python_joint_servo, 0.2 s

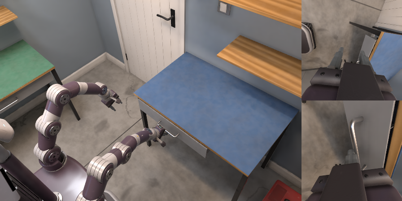R joints -18 51 58 22 -68 13 -9, 682 -41 662, 70 0 -71, 71 -1 70, 0. L joints 8 28 5 99 5 30 78, 544 245 845, 31 0 -95, 95 0 31, 52. Torso joints 540. Base. Camera 68 -708 2066, 40 51 -76, 71 -70 -9
right.servo_j([-0.308, 0.894, 1.019, 0.388, -1.195, 0.233, -0.154])
right.gripper.move(0.000)
left.servo_j([0.135, 0.497, 0.094, 1.720, 0.091, 0.519, 1.366])
left.gripper.move(0.052)
torso.move(0.540)
base.move(0.000, 0.000, 0.000)

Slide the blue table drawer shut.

right.servo_j([-0.309, 0.895, 1.016, 0.387, -1.193, 0.234, -0.154])
left.servo_j([0.135, 0.497, 0.094, 1.721, 0.091, 0.518, 1.365])
